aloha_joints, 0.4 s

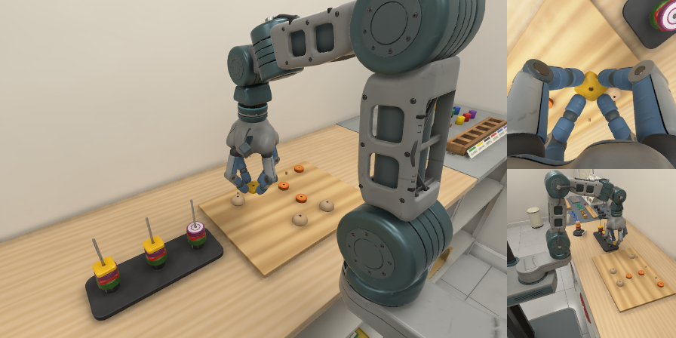R joints -4 6 2 112 0 66 -1, 547 4 146, 0 0 -100, 100 -2 0, 30, tips 0 -26 156, 25 0 156, 0 24 156, -24 0 156. Torso joints 581. Base. Camera 115 343 516, 67 -53 -52, -62 -78 -1
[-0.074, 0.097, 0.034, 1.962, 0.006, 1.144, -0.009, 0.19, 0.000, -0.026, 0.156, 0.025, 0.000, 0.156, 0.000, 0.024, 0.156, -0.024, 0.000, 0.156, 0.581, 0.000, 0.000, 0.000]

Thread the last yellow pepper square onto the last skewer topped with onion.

[-0.229, 0.050, 0.123, 1.777, 0.010, 1.240, 0.199, 0.10, 0.000, -0.020, 0.153, 0.013, 0.000, 0.151, 0.000, 0.013, 0.151, -0.013, 0.000, 0.151, 0.581, 0.000, 0.000, 0.000]
